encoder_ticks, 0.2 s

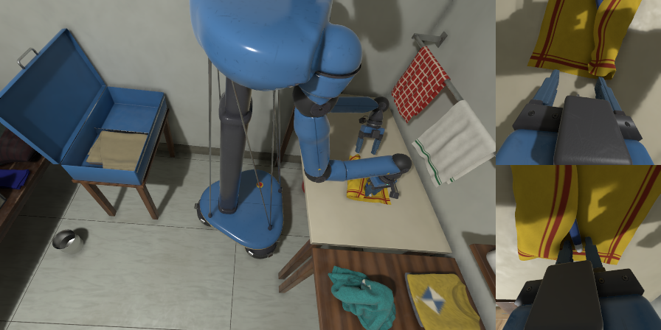R joints -7 14 88 0 -102 -97, 519 -161 296, 0 0 -100, 97 24 0, 27. L joints -6 16 87 32 -97 -79, 530 50 333, 0 -53 -85, -100 0 0, 70. Torso joints 666. Base. Camera -110 -730 1215, 6 58 -81, 99 4 10
1967,2209,3052,2047,883,946,27,1979,2228,3033,2411,942,1154,70,666,0,0,2048

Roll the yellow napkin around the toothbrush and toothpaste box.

1967,2209,3052,2047,883,946,22,1979,2227,3033,2411,942,1154,70,666,0,0,2048
